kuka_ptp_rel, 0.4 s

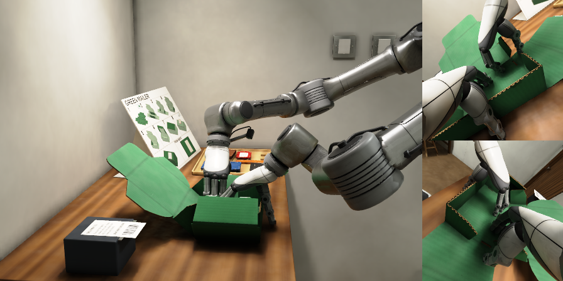R joints 52 32 -54 81 78 -67 -40, 664 -84 23, 0 -12 -99, 5 99 -12, 59, tips 12 13 134, 24 88 136, 7 89 136, -11 88 131. L joints 51 30 -82 106 15 -81 93, 587 15 16, 3 0 -100, -100 3 -3, 104, tips 8 13 132, 25 -112 135, 6 -112 135, -12 -113 131. Torso joints 779. Base. Camera 538 1118 463, 12 -97 -22, -99 -13 -1

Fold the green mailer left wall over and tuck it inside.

R: PTP_REL {A1 0.20, A2 1.14, A3 0.47, A4 2.47, A5 -0.45, A6 -0.38, A7 1.41}
R: GRIP(48.8)
R: SET_thumb({thumb_x 0.9, thumb_y 5.2, thumb_z 0.0})
R: SET_index({index_x -0.8, index_y -13.1, index_z -0.4})
R: SET_middle({middle_x 0.1, middle_y -6.9, middle_z 0.0})
R: SET_ring({ring_x 0.0, ring_y -5.1, ring_z 0.0})
L: PTP_REL {A1 -0.01, A2 0.02, A3 -0.02, A4 0.21, A5 -0.08, A6 -0.20, A7 0.06}
L: SET_thumb({thumb_x 0.9, thumb_y -1.2, thumb_z -0.3})
L: SET_middle({middle_x 1.1, middle_y -0.2, middle_z 0.2})
